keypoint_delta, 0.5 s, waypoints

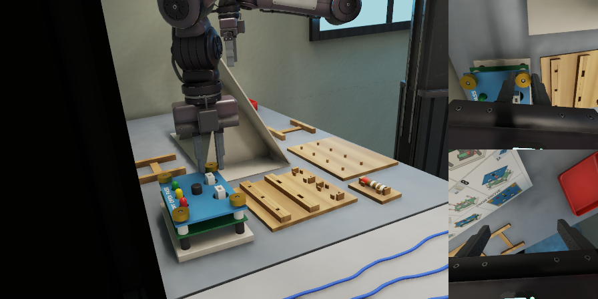R 15 110 1054, 0 100 0, 10 0 99, 110. L -47 244 570, 0 100 0, 98 0 19, 25. Base. Camera 322, -3 36 93, 100 9 0

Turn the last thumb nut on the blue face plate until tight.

R500500501 L500500500468500474533499524 B500500500
